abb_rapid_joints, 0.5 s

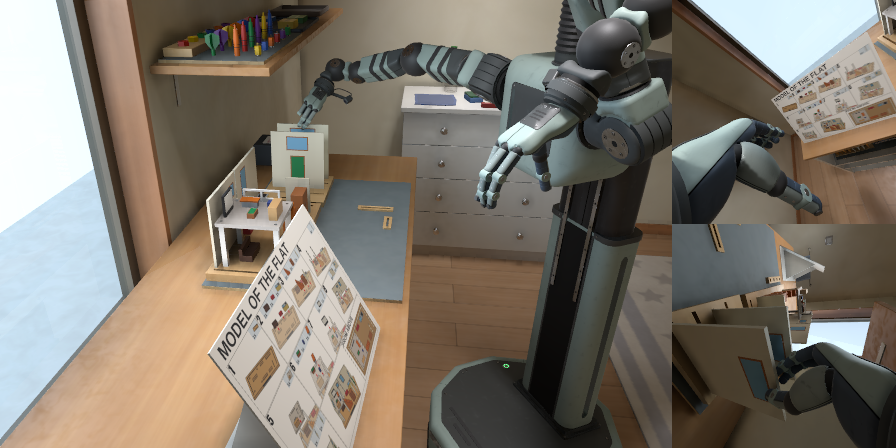R joints 120 81 11 35 -35 -70 -113, 415 -683 954, 53 -20 -83, 48 87 10, 16, tips 12 25 104, 20 54 106, 5 54 105, -8 34 55. L joints 156 -15 -66 114 -64 -20 -7, 434 356 1160, 0 0 -100, -100 0 0, 81, tips 13 10 103, 18 -89 104, 3 -89 105, -11 -90 102. Torso joints 726. Base. Camera 882 907 1458, -30 -84 -46, -94 34 -1
T_ROB_R: MoveAbsJ [120.1,81.2,10.8,35.4,-34.8,-69.9,-113.3], vmax, fine, tool0;
T_ROB_R: g_MoveTo 15.8;
T_ROB_R: Set_thumb [12.1,25.4,104.3];
T_ROB_R: Set_index [20.0,53.8,105.5];
T_ROB_R: Set_middle [5.4,53.9,105.3];
T_ROB_R: Set_ring [-8.2,34.1,55.0];
T_ROB_L: MoveAbsJ [156.3,-14.8,-65.9,113.6,-64.2,-19.7,-7.2], vmax, fine, tool0;
T_ROB_L: g_MoveTo 80.6;
T_ROB_L: Set_thumb [12.6,10.3,103.3];
T_ROB_L: Set_index [17.7,-89.0,104.3];
T_ROB_L: Set_middle [3.3,-89.5,105.3];
T_ROB_L: Set_ring [-10.5,-90.1,102.1];
Set_torso [725.7];
Set_base [0.0,0.0,0.0];

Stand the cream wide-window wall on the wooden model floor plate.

T_ROB_R: MoveAbsJ [117.6,81.6,13.7,36.9,-30.8,-68.8,-117.8], vmax, fine, tool0;
T_ROB_R: g_MoveTo 13.3;
T_ROB_R: Set_thumb [12.2,26.6,104.2];
T_ROB_R: Set_index [20.0,52.4,105.5];
T_ROB_R: Set_middle [5.4,52.5,105.3];
T_ROB_R: Set_ring [-8.2,34.1,55.1];
